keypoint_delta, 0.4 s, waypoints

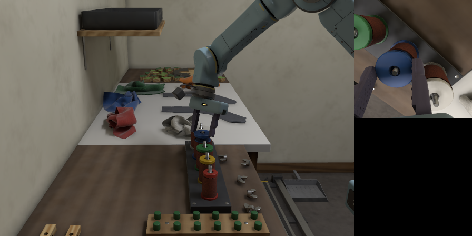R 53 344 934, -21 94 -27, -80 0 60, 48. Base. Camera 444, 0 32 95, 100 0 0

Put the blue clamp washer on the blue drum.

R500514500492499507507499495 B500500500
